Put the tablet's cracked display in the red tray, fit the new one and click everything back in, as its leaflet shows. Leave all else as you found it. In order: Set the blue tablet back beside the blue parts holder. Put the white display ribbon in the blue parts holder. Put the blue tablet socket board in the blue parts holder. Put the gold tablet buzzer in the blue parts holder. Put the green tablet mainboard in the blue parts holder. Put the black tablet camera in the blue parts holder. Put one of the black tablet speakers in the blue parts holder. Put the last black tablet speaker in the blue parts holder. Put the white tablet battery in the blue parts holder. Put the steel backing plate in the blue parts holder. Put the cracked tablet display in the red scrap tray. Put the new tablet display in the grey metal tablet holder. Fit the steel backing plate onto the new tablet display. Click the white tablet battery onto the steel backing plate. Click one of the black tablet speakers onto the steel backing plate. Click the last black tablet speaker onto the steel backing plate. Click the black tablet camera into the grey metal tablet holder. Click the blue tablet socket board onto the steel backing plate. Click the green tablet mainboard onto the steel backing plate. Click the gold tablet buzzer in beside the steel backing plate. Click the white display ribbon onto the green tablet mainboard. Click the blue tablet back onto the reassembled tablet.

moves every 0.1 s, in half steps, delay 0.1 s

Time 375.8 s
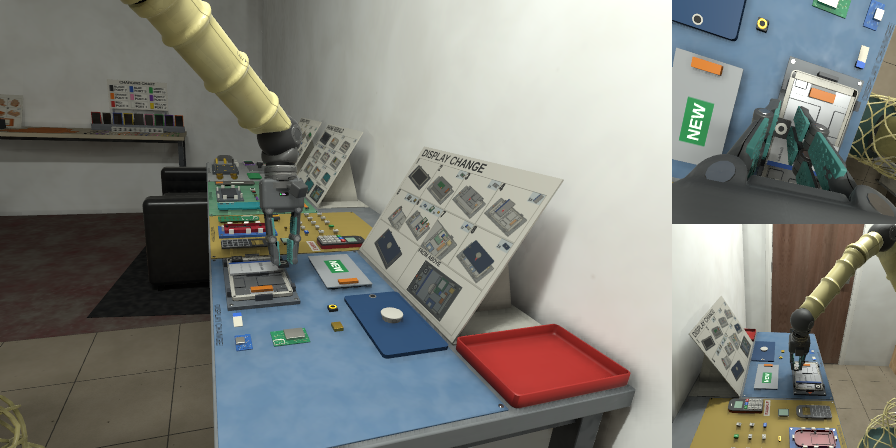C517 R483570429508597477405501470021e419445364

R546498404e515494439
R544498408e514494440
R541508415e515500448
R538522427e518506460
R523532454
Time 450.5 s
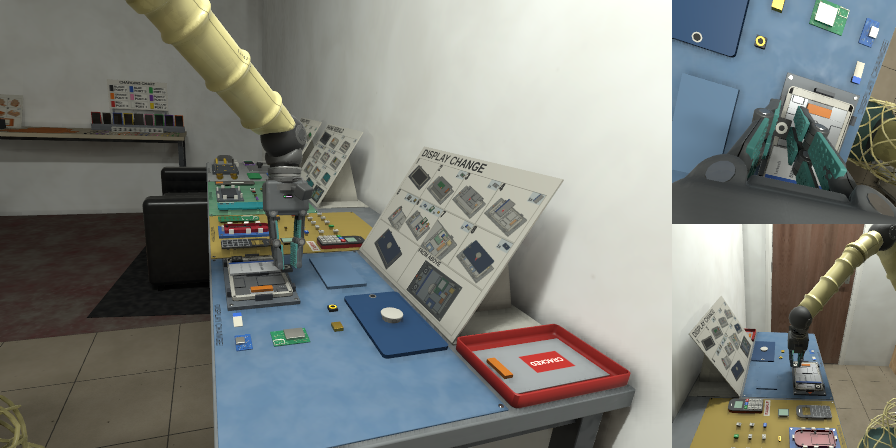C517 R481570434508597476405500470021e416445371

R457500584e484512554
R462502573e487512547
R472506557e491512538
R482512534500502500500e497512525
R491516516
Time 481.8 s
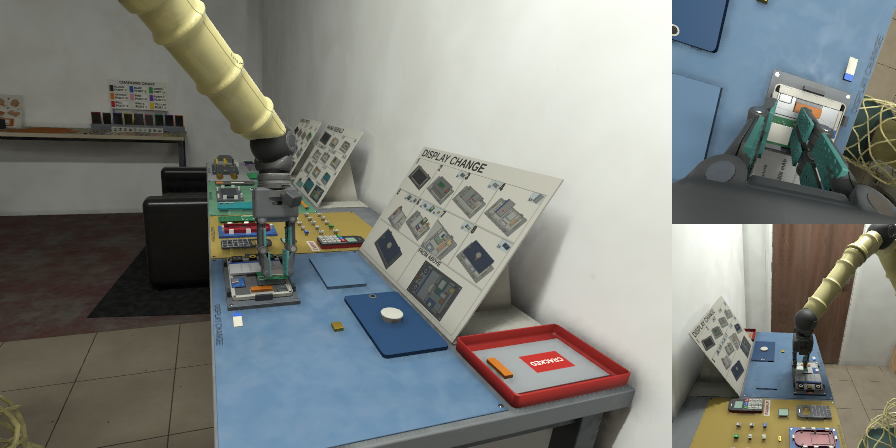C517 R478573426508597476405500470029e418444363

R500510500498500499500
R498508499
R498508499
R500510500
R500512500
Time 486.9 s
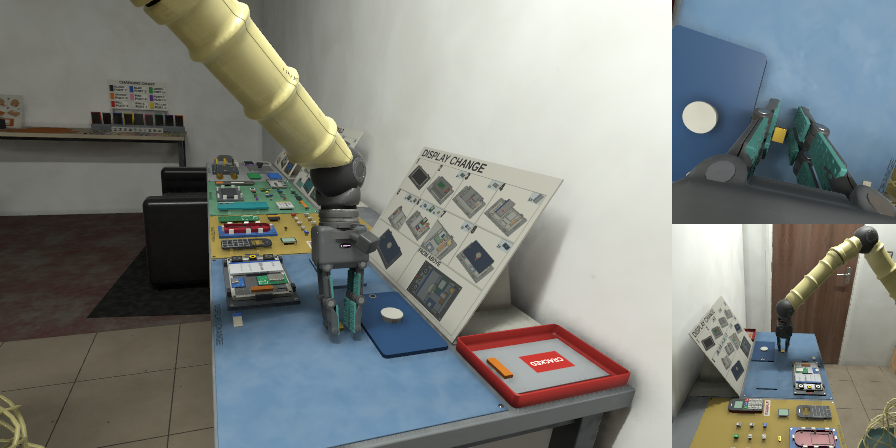C517 R509579389508597476405500470022e433451338

hold
hold
R500500500502500501487
hold
hold
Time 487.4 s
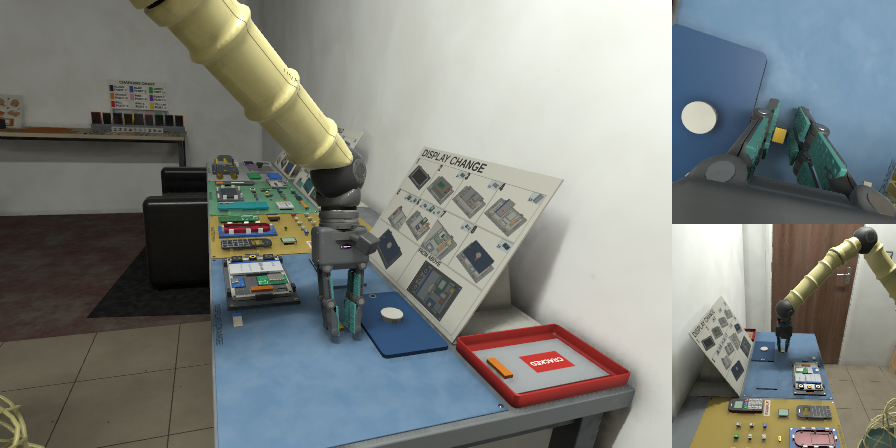C517 R509579389508597476405500470016e433452338

hold
R499496502
R500484500500500500493
R497470503
R482460516
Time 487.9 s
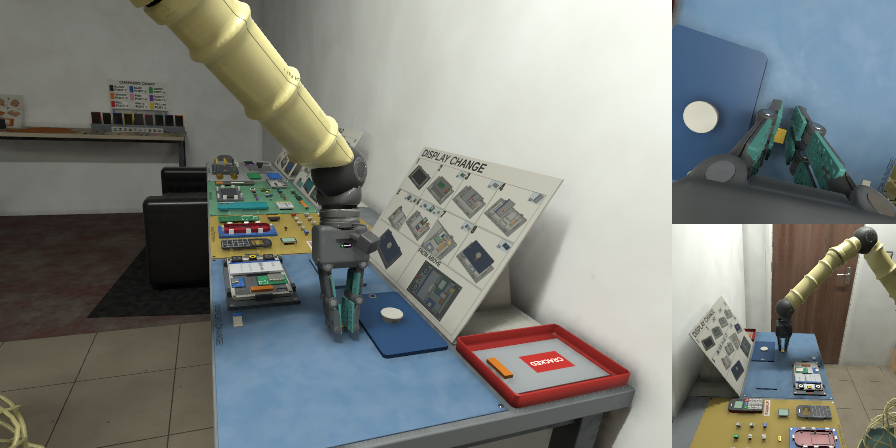C517 R509577389507597477405500470015e431450337

R465460533
R448474551498500499500e470476528
R433490564e472480538
R429500569e472482542
R431500565e474486543
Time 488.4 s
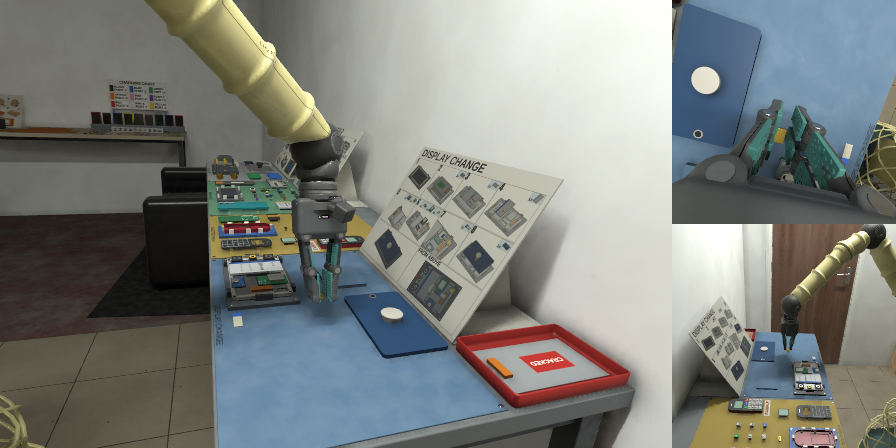C517 R494570403508597476405501470015e423444346

R439502556e477488536
R453506545e485494528
R472514527e495500520
R487516514e501504512
R496510505e505504504
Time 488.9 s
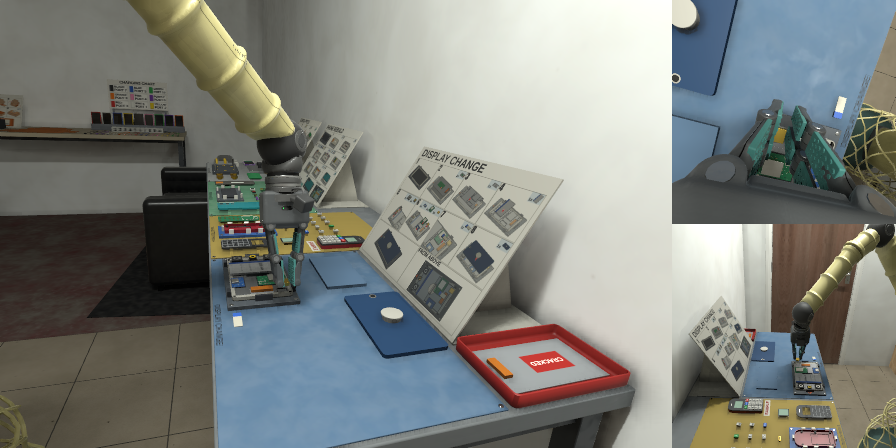C517 R484572413508597476405500470015e420443353

Re502502501
hold
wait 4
R499506502
R499510502
R500510500
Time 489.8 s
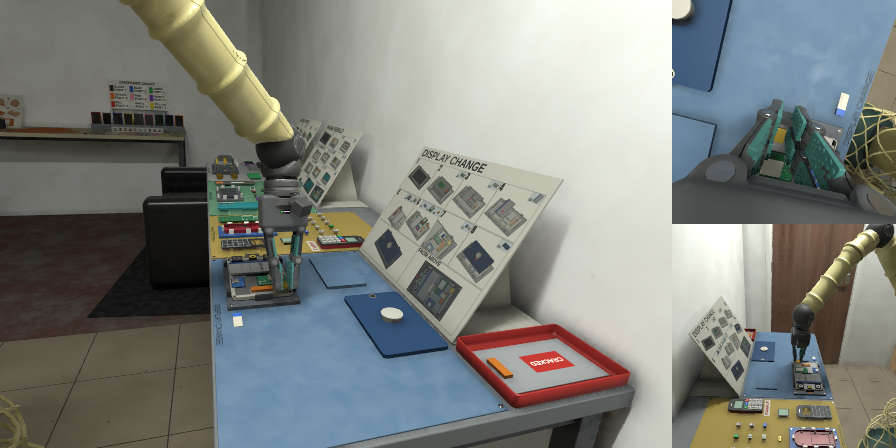C517 R483574413508597476405500470015e420444354

R500508500
R500508500
R499510502
R499514502
R500516500
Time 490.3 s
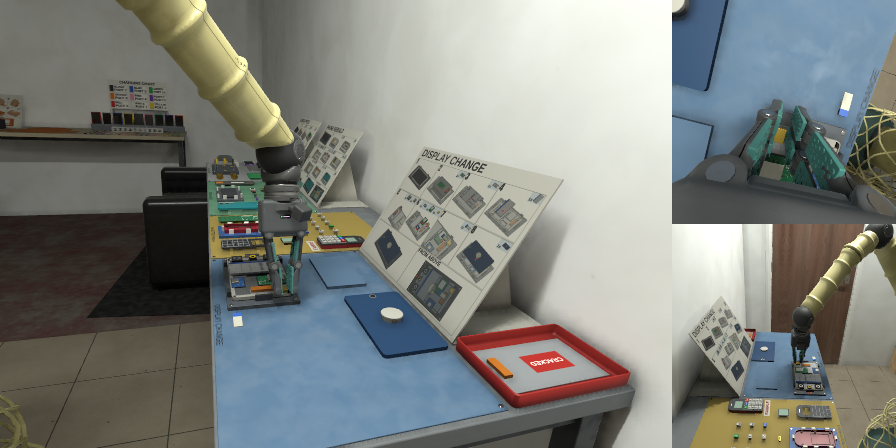C517 R483576413508597476405501470015e420444355

R499516502e508508502
R499514502
R499510502
R500504500
hold
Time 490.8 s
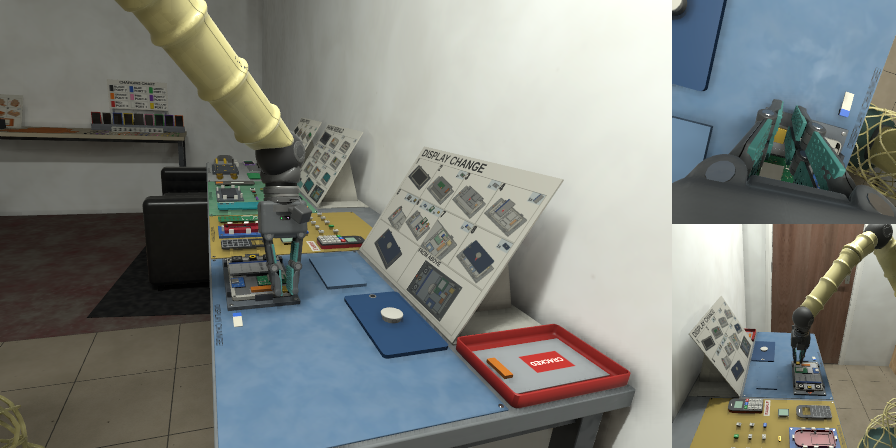C517 R483576413508597476405500470015e421444354

hold
R500500500
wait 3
R500500500500500500510
R500500500500500500507
hold
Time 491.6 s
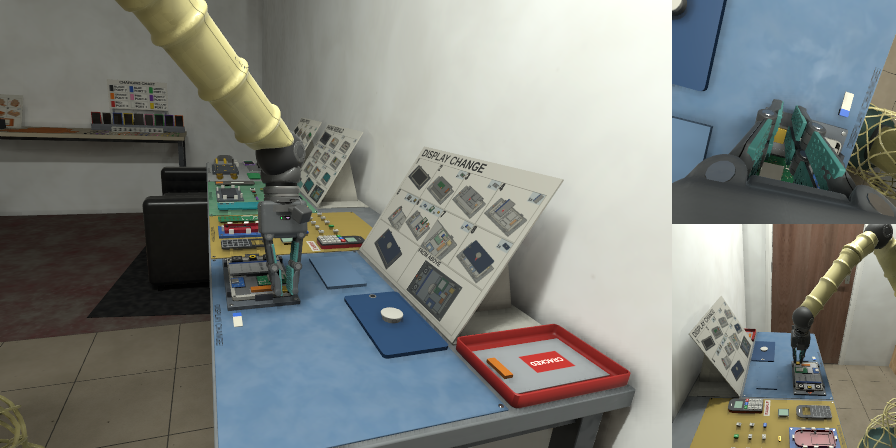C517 R483576413507597476404500470022e421444354

hold
R499496502
R499486502
R494476493
R478474472504500502500
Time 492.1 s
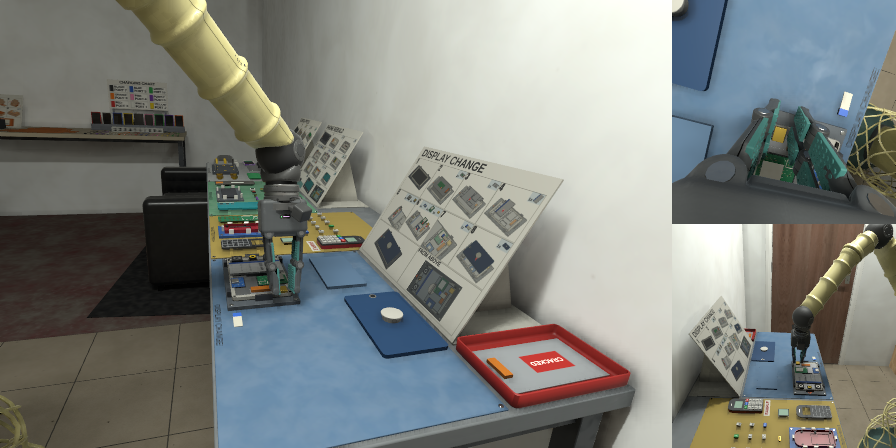C517 R483574413508597476405500470022e419443353

R458478448508500502500e475470429
R445488429512500503500e470468407
R439502422512500503500e471474405
R447516434509500504500
R463526452507500503500
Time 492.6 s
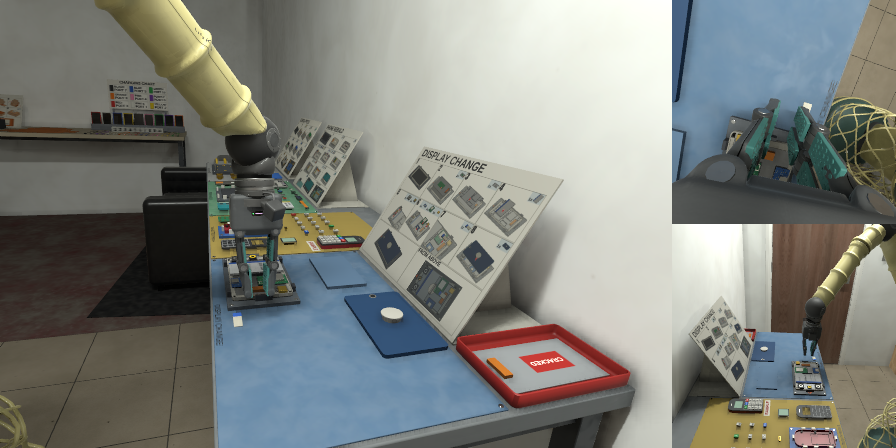C517 R471571397506599485405501470022e412436332

R484530477
R495524496
R499514502
hold
hold
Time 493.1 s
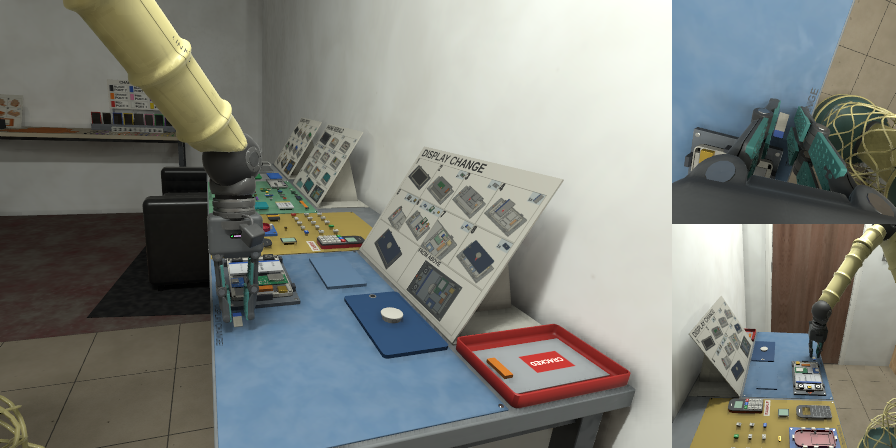C517 R467577392505599487405501470022e413436331

R500498500
hold
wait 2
R502506501
R502512501
R500514500
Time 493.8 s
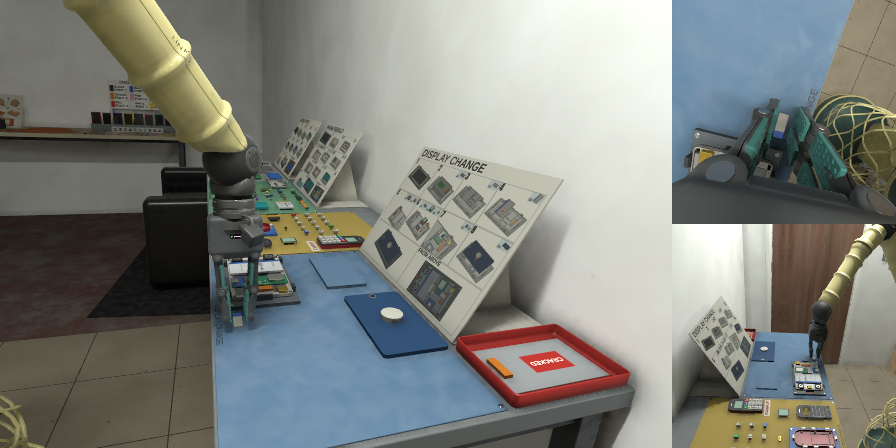C517 R468578392505599487405501470022e414437332

R500512500
hold
R500502500
hold
hold
R499500502500500500486
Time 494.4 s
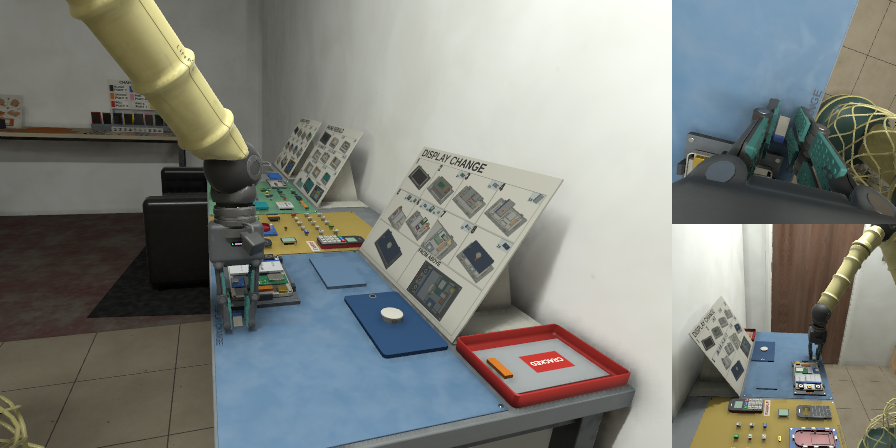C517 R468580392505599487405501470022e414437333

hold
R500500500
hold
R500496500e505502489
R500482500e497498483
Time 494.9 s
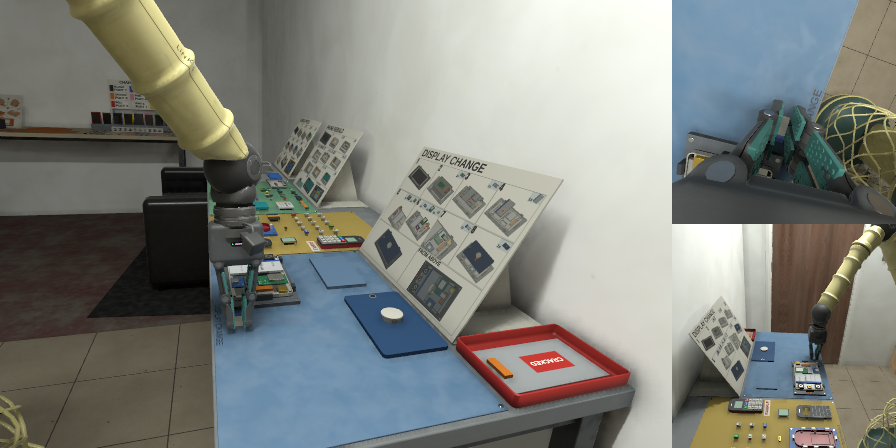C517 R468580392505599487405501470014e415437332

R500468504
R505458527498500499500
R513458554494500499500
R518474581490500498500e503504576
R521492593488500497500e511514597
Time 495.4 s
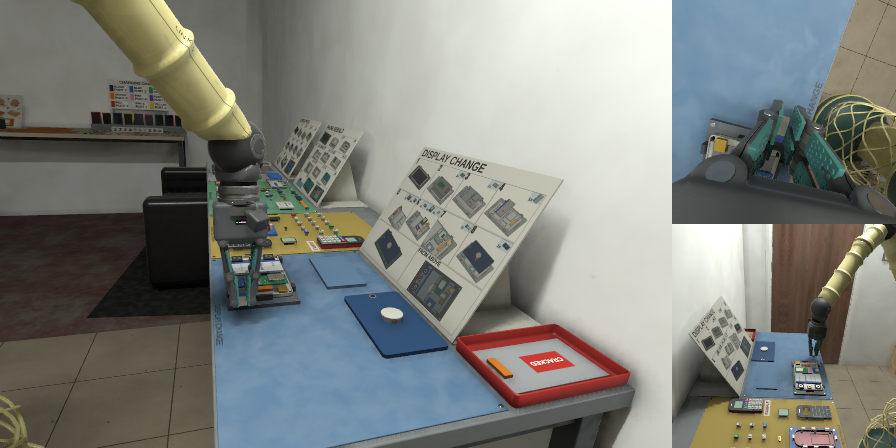C517 R470571400506599484405501470014e412436339

R519502588489500495500e511520595
R517506574491500496500
R510510546
R506516520499500497500
R502512505
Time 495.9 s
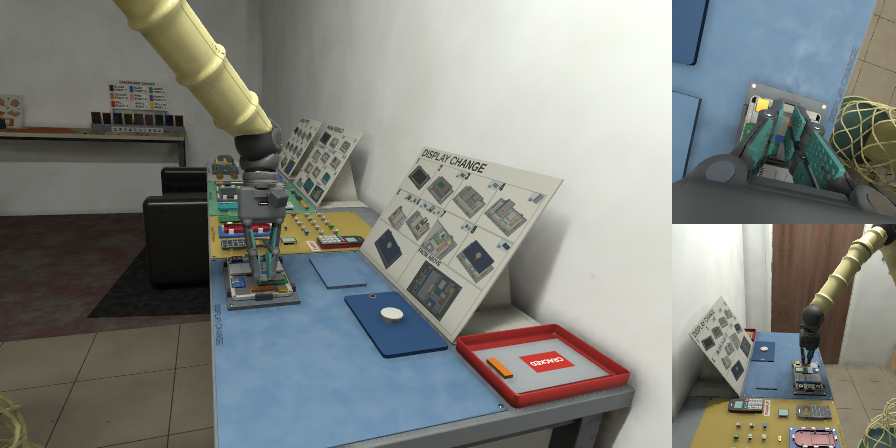C517 R474572419508597476405501470014e414441357

R499504502500500500500
hold
hold
hold
hold
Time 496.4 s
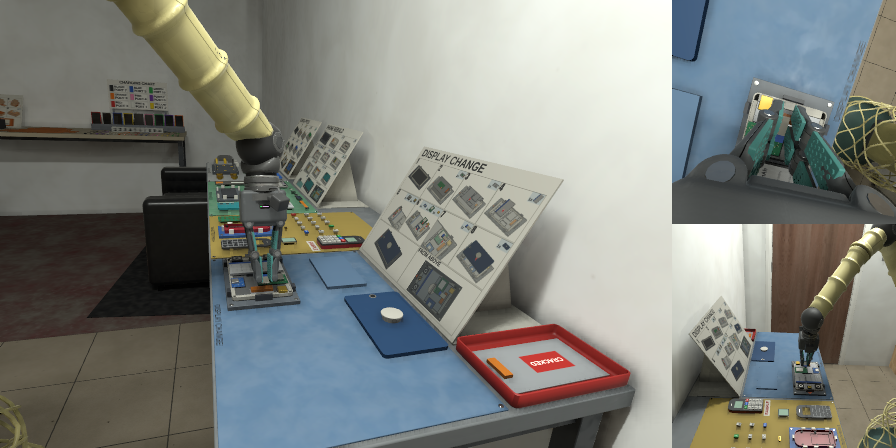C517 R474573419508597476405501470014e415441358

hold
R500504500
R499508502
R499510502
R498508499
R498508499
R499510502
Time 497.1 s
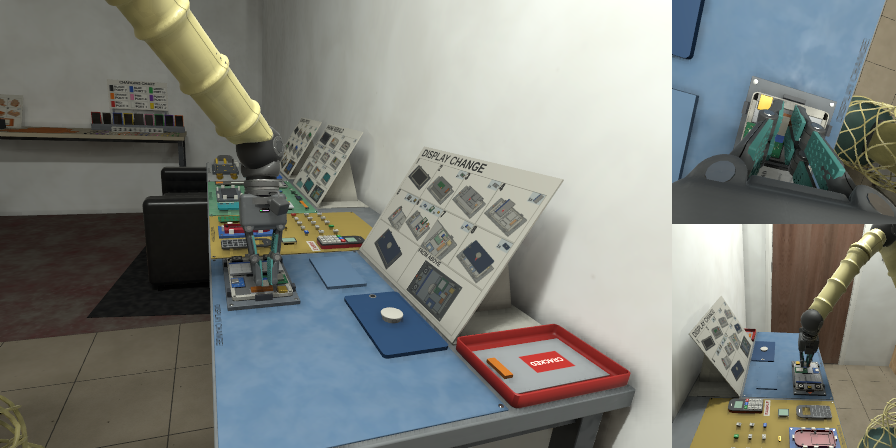C517 R474575419508597476405501470014e415441359

R499510502
R500514500
Re509508500
hold
R499508502
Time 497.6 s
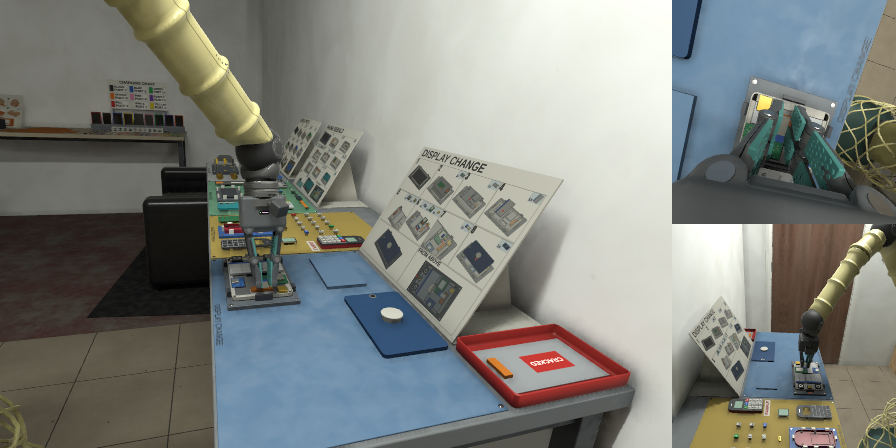C517 R474576419508597477405501470014e416442358

R499504502
hold
hold
R500500500
hold
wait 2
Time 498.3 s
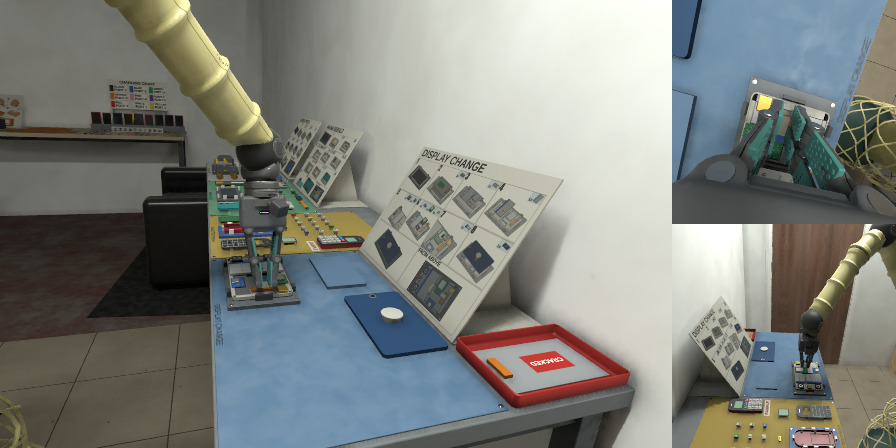C517 R474576419508597476405501470014e416442358

R499500502500500500510
R499500502500500500508
hold
hold
R500496500
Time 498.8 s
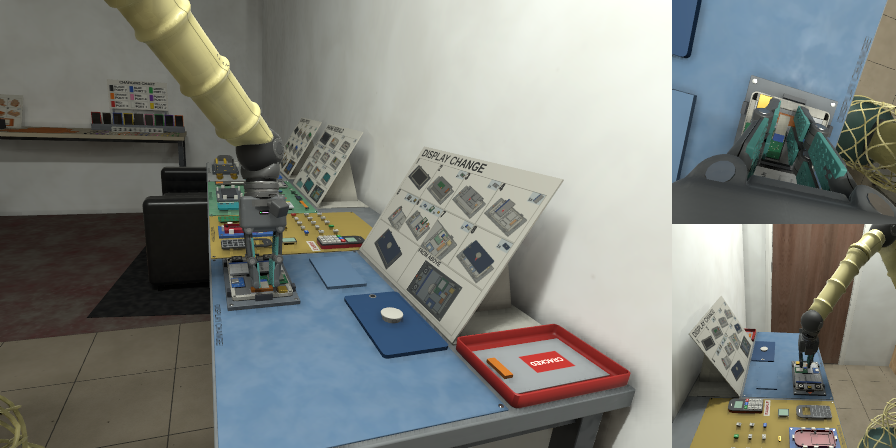C517 R474576419508597477405501470022e416442359

R500488500
R508478497
R531474490504500502500
R557480482507500503500e531512457
R579492472509500504500e548524447
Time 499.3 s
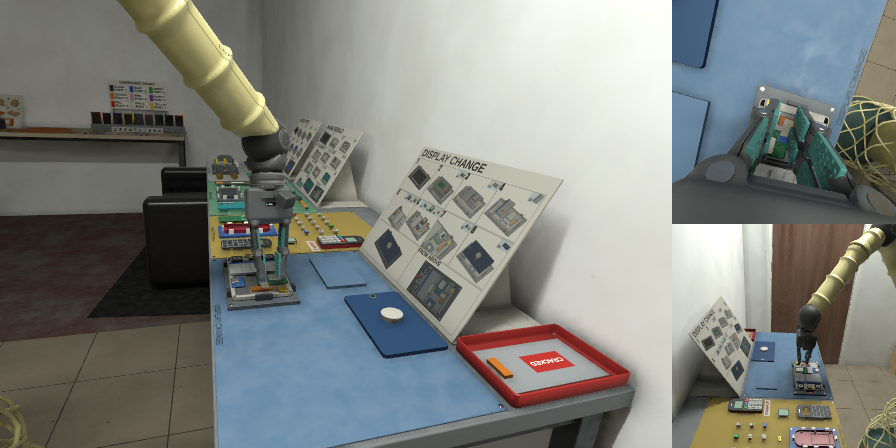C517 R480571417507598479405501470022e418442353

R592500467512500503500e556532444
R596502467512500503500e555538446
R599502466512500503500e555542448
R598502468513500501500e554544450
R596502467513500501500e552546453
